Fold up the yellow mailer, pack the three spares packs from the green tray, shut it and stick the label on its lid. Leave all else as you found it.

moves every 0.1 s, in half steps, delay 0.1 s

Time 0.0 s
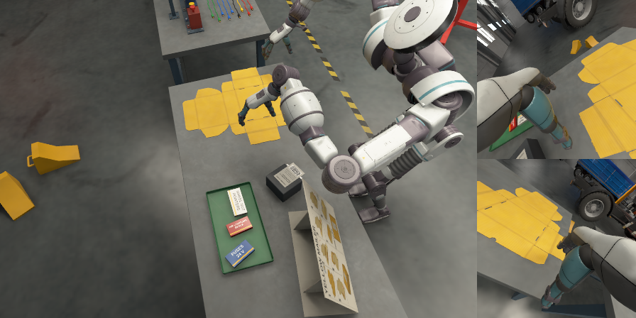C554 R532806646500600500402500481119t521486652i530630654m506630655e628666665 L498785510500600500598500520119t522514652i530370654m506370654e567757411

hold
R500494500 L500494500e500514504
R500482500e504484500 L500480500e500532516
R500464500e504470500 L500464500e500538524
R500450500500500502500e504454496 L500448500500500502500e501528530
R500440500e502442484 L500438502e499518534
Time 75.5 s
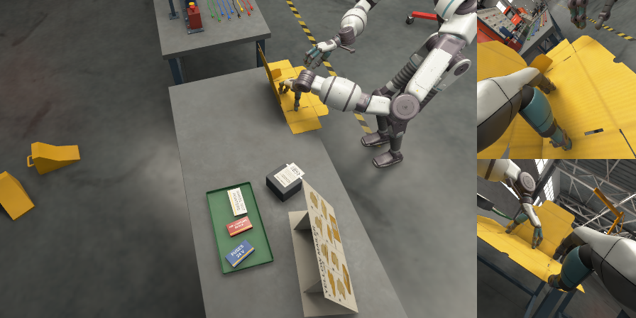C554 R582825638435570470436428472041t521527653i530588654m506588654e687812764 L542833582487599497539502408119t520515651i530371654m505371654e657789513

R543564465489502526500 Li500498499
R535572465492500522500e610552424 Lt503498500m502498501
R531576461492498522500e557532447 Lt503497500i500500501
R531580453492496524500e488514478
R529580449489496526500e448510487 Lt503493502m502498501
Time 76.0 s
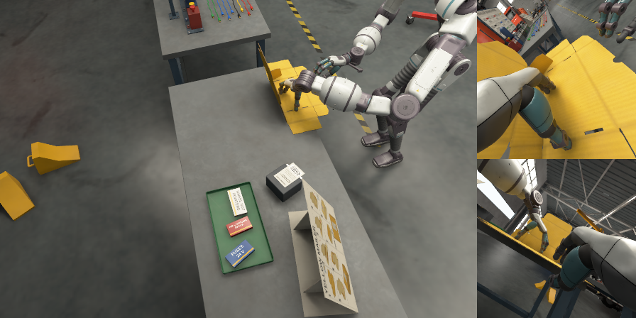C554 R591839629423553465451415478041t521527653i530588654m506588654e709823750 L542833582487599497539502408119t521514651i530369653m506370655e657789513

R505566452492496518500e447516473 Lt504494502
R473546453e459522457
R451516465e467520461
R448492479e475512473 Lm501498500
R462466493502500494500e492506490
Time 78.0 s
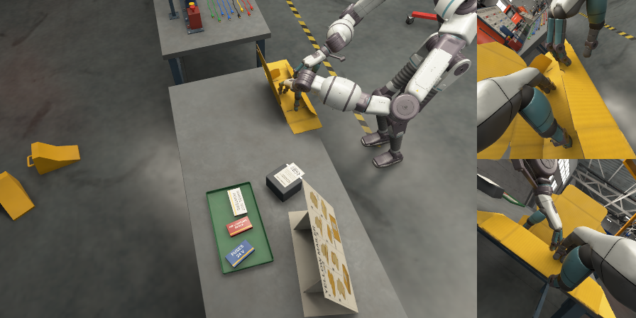C554 R562826613459589481420454462042t521527653i530588654m505591655e650817737 L542833582487599496540502408119t522512652i530370654m505368655e657788513

Li500499500m504504501
Rm501500500
Rm501499500 Li499499500
R496510500
R496510500m500499500 Lm504505501
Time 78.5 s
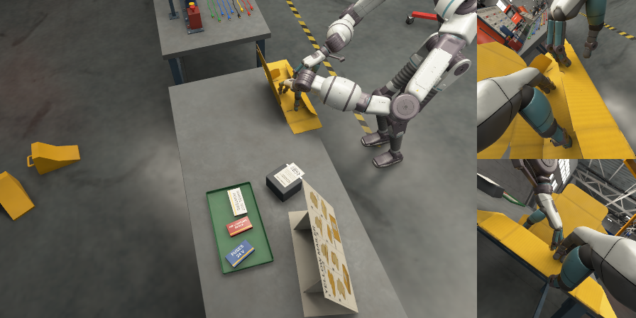C554 R562826613459589481420455462041t521527653i530588654m506590655e650817737 L542833582487599496540502408119t522513652i530370653m506368654e657788513

Rm500499500 Li501500500
Li500499500
hold
hold
Rm500500501 Lm504505502
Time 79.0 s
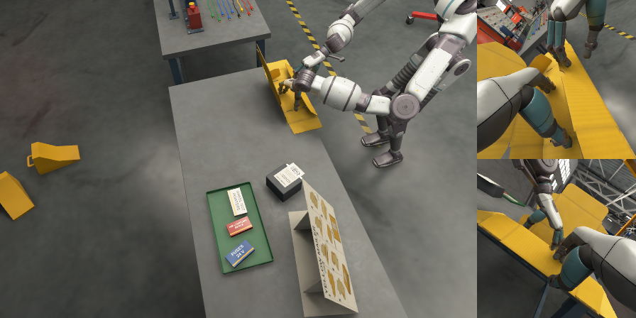C554 R562827613459589481420455462041t521527653i530588654m506588654e650817737 L542833582487599496540501408119t522513651i530370653m506369654e657788513

Lm504506502
hold
Rm499500500
hold
Lt501496500
Rm500501501
Lt501495501m504507502
Rm500502501
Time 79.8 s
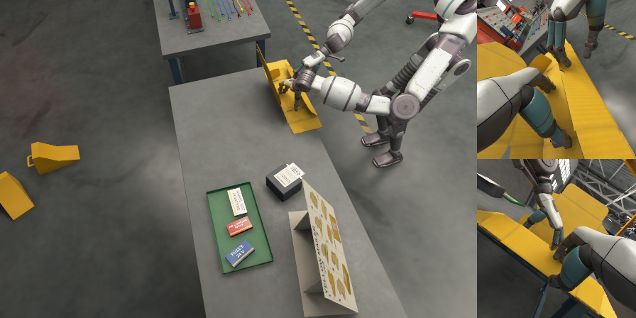C554 R562827613459589481420455461040t521527653i530588654m505587654e650817737 L542833582487599496540501408119t522513651i530370653m506368654e657788513

hold
hold
Lm503507501
Rm500503501
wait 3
Rm500503501 Li500501500
Lm504508502
hold
Rm500504501
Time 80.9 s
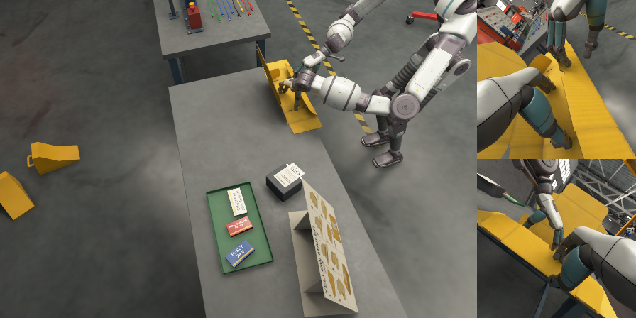C554 R562827613459589481420455462040t521527653i530588654m506588654e650817737 L542833582487599496540502408119t522514651i530370653m506369654e657788513

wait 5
Rm500504501
hold
hold
Lm504509502
hold
Lm504509502
Rm500504502 Lm504509503
hold
hold
hold
Lm503509502
hold
hold
Lm503509501
Rm500504501
hold
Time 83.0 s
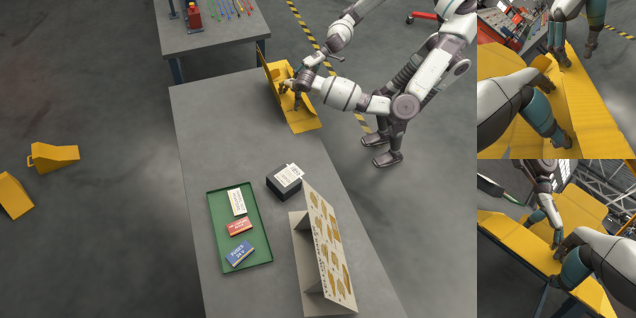C554 R562827613459589481419455462041t521527653i530588654m506588655e650817737 L542833582487599496540502408119t522514651i530371653m506369655e657788513

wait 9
Rm499505501
hold
hold
Rm500504501 Lm504510501
R500504504498502504500
R516494508494502514500 Lm504510502
R534488515487500526500
R548498519483500536500e605528534
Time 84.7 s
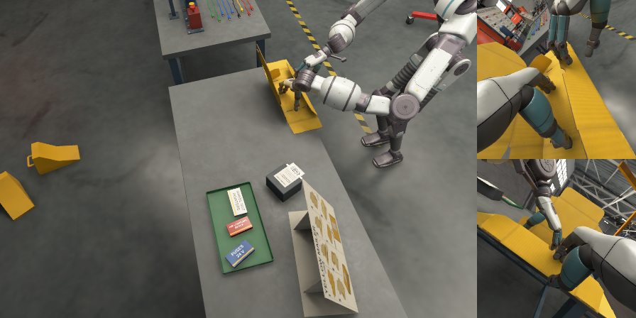C554 R565825614454586478422449463042t521527653i530588654m506590655e653818738 L542833582487599496540502408119t522514651i530371653m507370654e657788513

R558514521481502542500m500501501e638536525
R566530519483502538500 Lm502508502
R562534515487500530500m500498500
R540526509492500516500m500497499
Lm502508502
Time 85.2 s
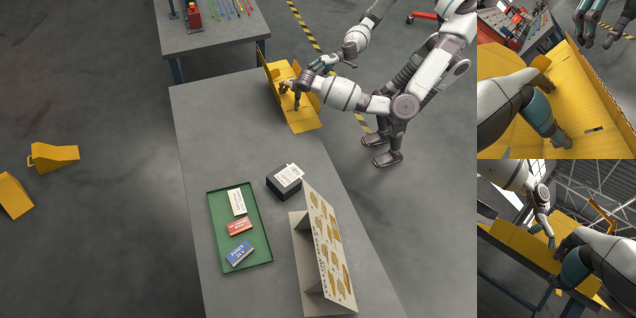C554 R579827617432566468441425472042t521527653i530588654m506591656e684825743 L542833582487599496540502408119t521514651i530371653m506370654e657788513

Rm500498499
hold
Lm502507502
Lt502494501
R496504498
R494506498
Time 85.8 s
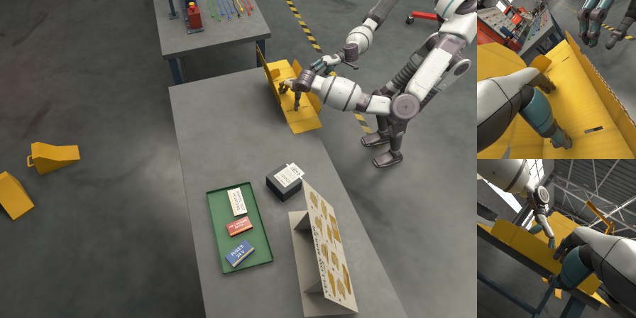C554 R580828617431564467442424473041t521527653i530588654m506588654e689826742 L542833582487599496540502408119t522513651i530371653m506370655e657788513

hold
hold
Lm501507502
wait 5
Lt503495501
hold
hold
Lm502506501
hold
hold
hold
Lm502505502
hold
hold
hold
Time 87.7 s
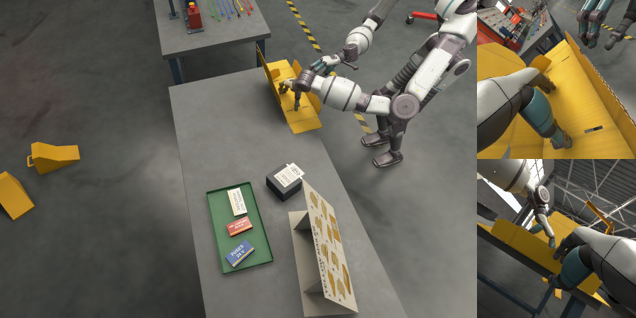C554 R579828617431564467442424473041t521527653i530588654m506588654e689826742 L542833582487599496539502408119t522513651i530371653m506370654e657788513

hold
hold
hold
hold
hold
hold
Lt503495502m501505502
hold
hold
Lt504495501m502504501
Lm502503501
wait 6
R487490526508494486500t500498500i500502500m500502500 Lm501503502
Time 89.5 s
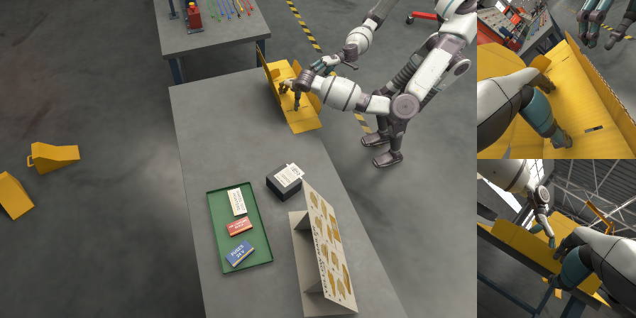C554 R579828617431564467442424473041t521527653i530588654m506588654e689826742 L542833582487599496539501408119t522513651i530371653m506370654e657788513

R479478554517488474500t500495500i500506500m500505500e392418602
R471470575521484464500t500493500i500507500m500507500
R472474579523482460500
R472472581525480458500
R476482584523472462500
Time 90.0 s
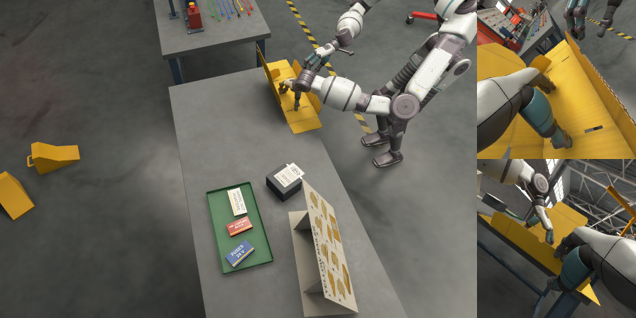C554 R576824630449581471431441458053t521521653i530595654m506595654e666806763 L542833582487599496539502408119t522513651i530371653m506370655e657788513

R478498588519464470500
R484516584512458480500
R491526576506456488500 Lm501503501
R489530564502458494500
R479522548500466496500
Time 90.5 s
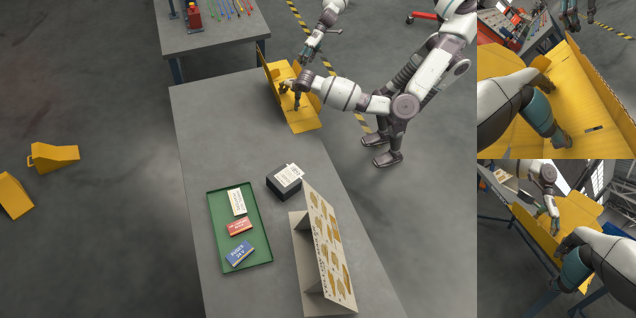C554 R574825651475593474438464430055t521520653i530595654m506596654e652768786 L542833582487599496539502408119t522513651i530371653m506370655e657788513

R469512533500474496500e470436507
R456504517500478496500e462454495
R444496507500480498500e456470485
R432490495500482498500e454496475 Lm502502500
R428490483500480498500e457526463
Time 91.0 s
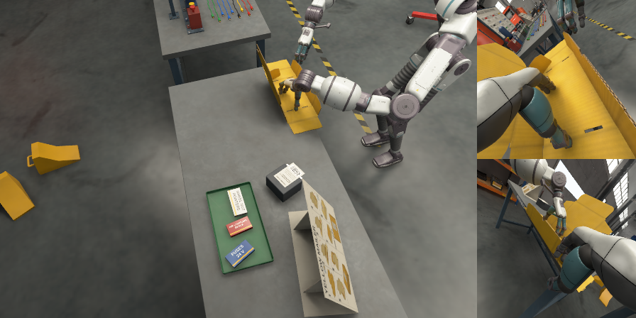C554 R566828659483594470455465417055t521520653i530595654m506595654e644752788 L542833582487599496539502408119t522513651i530371653m506370655e657788514

R429490467500476498500m500501500e451542453 Lm502502501
R433486457500470500500e445546443
R445488445500468500500e441546435
R459486435498466500500e441540431
R479490428500466500500
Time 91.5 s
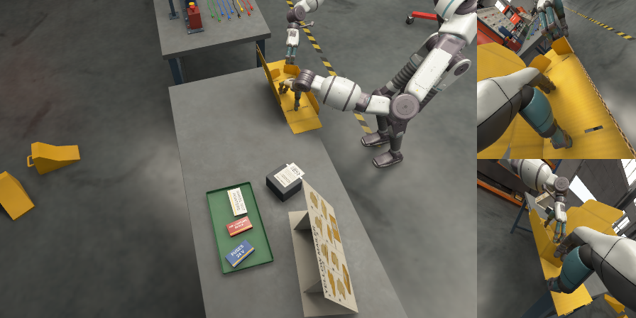C554 R549824650492594467478465409055t521520653i530595654m506595654e628763772 L542833582488599496539501408119t522513651i530371653m506370654e657788514

R501494426500466500500
R519496432500468500500 Lm502502502
R531502445500474498500i500503501
R529506463502480500500
R516506482
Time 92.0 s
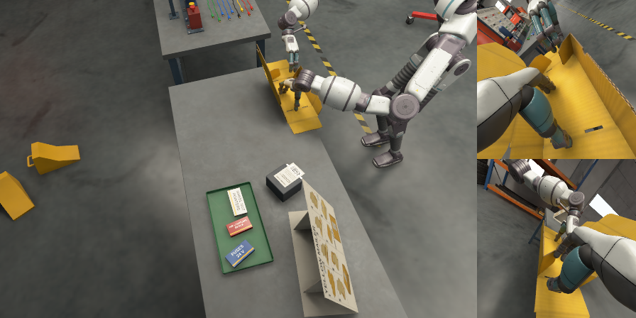C554 R552822634500594465502465406055t521520653i530595654m506596654e620769761 L542833582487599496539501408119t522513651i530371653m506370654e657788513

R502504496i499501500
R498504500500500498500
Lm501502501
hold
Ri501501500
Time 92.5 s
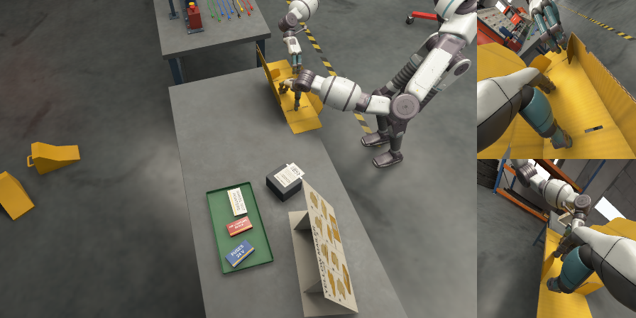C554 R554822632502594466506466406056t521520653i529596655m506596654e619770759 L542833582487599496539501408119t522513651i530371653m506370655e657788513

hold
Ri501500500
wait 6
Lm501501501
Ri500499499
hold
hold
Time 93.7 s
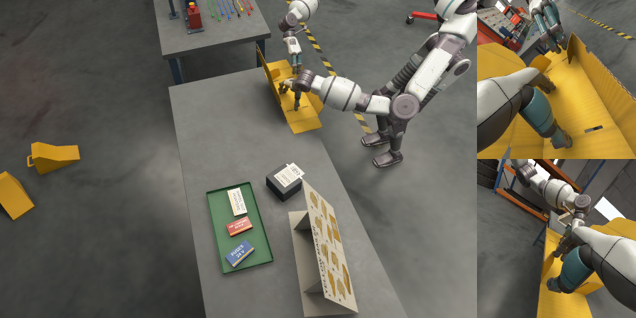C554 R554822632502594466506466406056t521520653i530596654m506596654e619770759 L542833582487599496539501408119t522513651i530371653m506370654e657788513

hold
Ri500500501
hold
R492502504500502500500
R475502532500514500500e512484524
R461504563500530500500e527474547
R468508591500540500500e551468571
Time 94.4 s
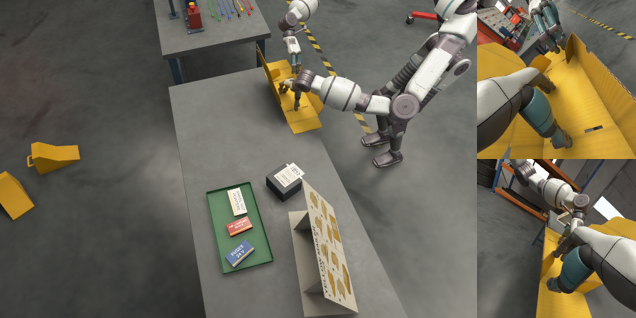C554 R551822636500594466500466406056t521520653i530595655m506596654e621767764 L542833582488599496539501408119t522512651i530371653m506370654e657788513

R496516598500542500500e566464583
R542524581502540500500e574452589
R583528554502534498500e572446581
R597526528504526498500
R588522518504520500500
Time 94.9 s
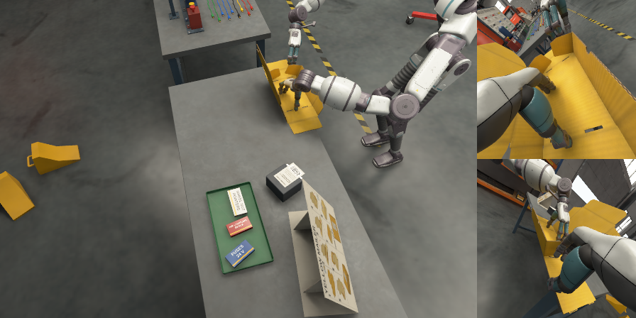C554 R557826654490594468471467410056t521520653i530595655m506596654e635758780 L542833582487599496539501408119t522513651i530371653m506370654e657788513

R580522510502516498500
R566516481502512498500
R549510443502508498500 Lm501501502
R521500426
R495494436
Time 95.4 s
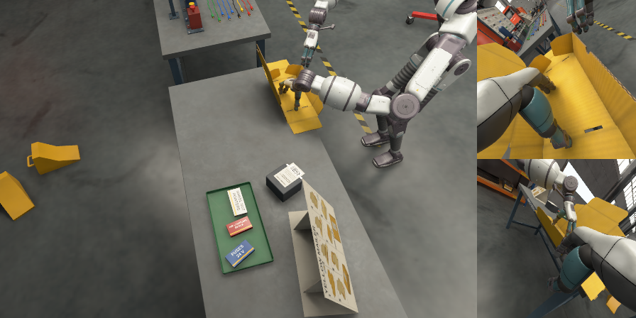C554 R577830652486595472459469414055t521520653i530595655m506596654e643756786 L542833582487599496539501408119t522512651i530371653m505370654e657788514

R475486459
R462484477 Lm501501501
R460482489
R466486491
R480494496
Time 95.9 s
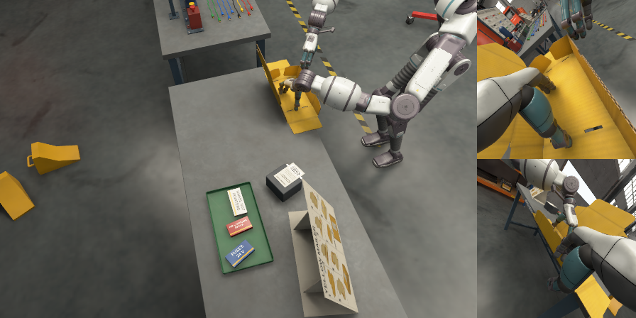C554 R572826642486595472459469414055t521520653i530595655m506596654e637761780 L542833582487599496539502408119t522512651i530371653m506370655e657788513

hold
R514510506 Lm501501500
R538520513498502500500
R536518513496516500500
R512504508494532500500
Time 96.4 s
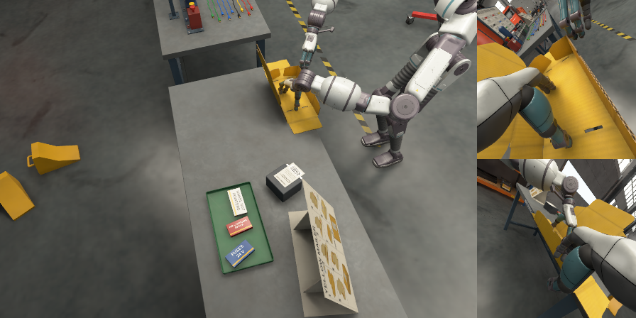C554 R573826643486595472458469415055t521520653i530595655m506596654e638761781 L542833582488599496539501408119t522512651i530371653m506370654e657788514

R494492504492544500500e544554501
R488488504490552500500e546564495
R488488504490556500500
R488488504490558500500
R486488504488558500500
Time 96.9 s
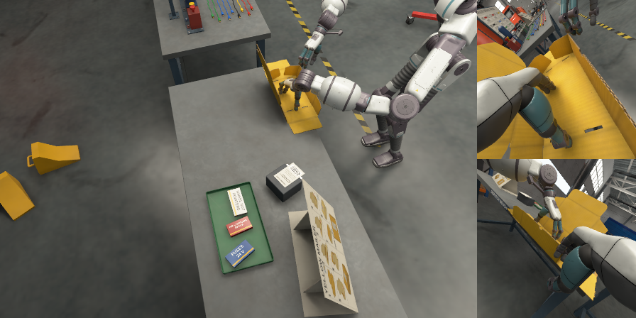C554 R574825644477593472430464438055t521520653i530595655m506596654e650775781 L542833582488599496539501408119t522512651i530371653m506370654e657788513

R486492506484558500500
R488498510480556498500
R490506514474554495500e555582455
R490510514468550495500e559576455 Lm502501502
R490514514466550495500e563578451
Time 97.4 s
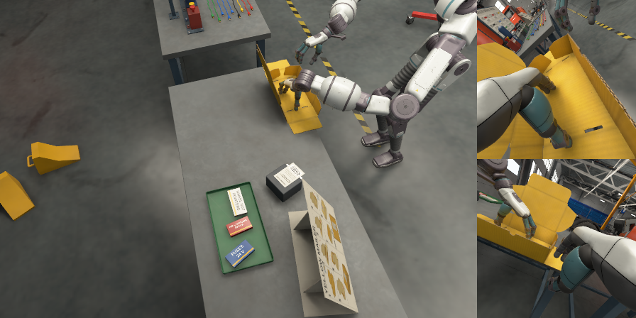C554 R571822647465588469409460489055t521520653i530595655m506596654e665800769 L542833582488599496539501408119t522512651i530371653m506370654e657788514

R490516514466550495500
R490514514464550495500
R490514514464548493500
R492516512466548493500e560570421
R492516510470544495500e550560421
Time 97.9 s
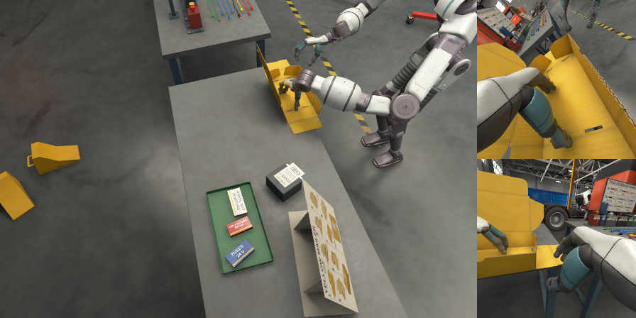C554 R569823649455579459412468534055t521520653i530595655m506596654e678815757 L542833582487599496539502408119t522512651i530371653m506370655e657788513

R494512504480528498500
R494506500492512498500
Lm501501501
hold
hold
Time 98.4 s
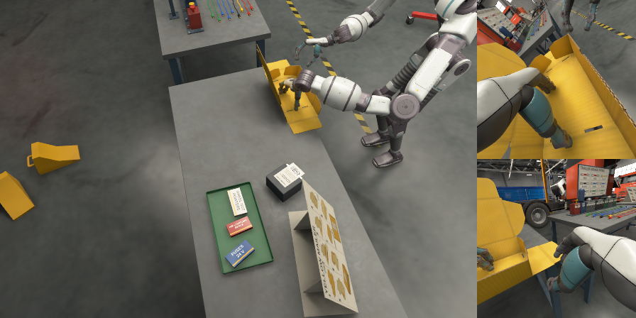C554 R567824651449574457420477556055t521520653i530595655m506596654e685823747 L542833582487599496539502408119t522512651i530371653m506370655e657788513

R498504500
R496504500
R496502498 Lm501501500
hold
hold
hold
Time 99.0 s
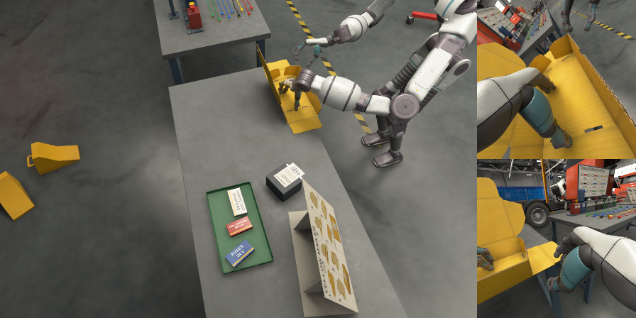C554 R567824650448574457420477556055t521520653i530595655m506596654e685824746 L542833582488599496539501408119t522512651i530371653m506370654e657788514

Li500501501
hold
R496504502496508500500 Li501500500
R494508506482524498500 Lm501501502
R492512510470540493500e538544423
R492514510464546493500e540548405
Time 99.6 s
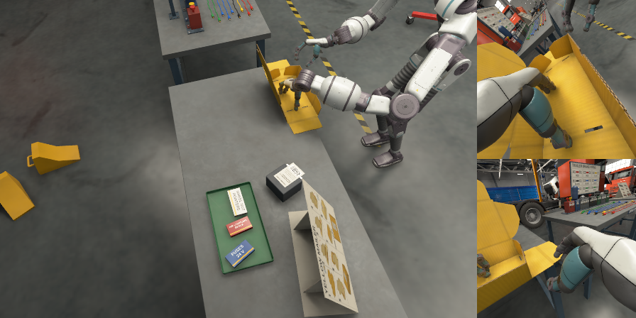C554 R567825652444570457429485569055t521520653i530595655m506596654e689828738 L542833582487599496539501408119t522512651i530371653m506370654e657788513

R490514510464548493500e536544397
R492516510464548493500e534540391
R490512510464550493500e526534388 Li499500500
R492512508464550493500e512524402
R490512506466550493500e479512444
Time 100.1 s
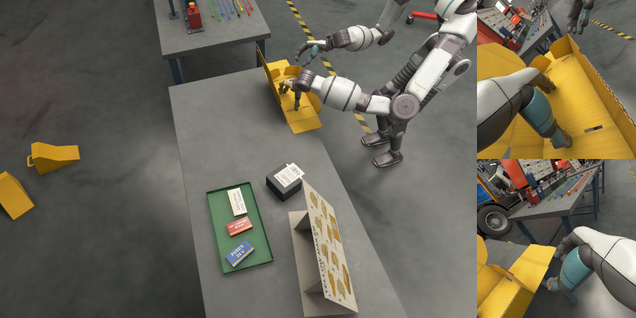C554 R564827654431561460459513590055t521520653i530595655m506596654e696836717 L542833582487599496539501408119t522512651i530370653m506370655e657788513

R488512508466548493500e461504467
R488512510464548493500e452502477
R488510508464548493500e465504453
R484516504468544493500e479508430
R474534499474536493500e489506424
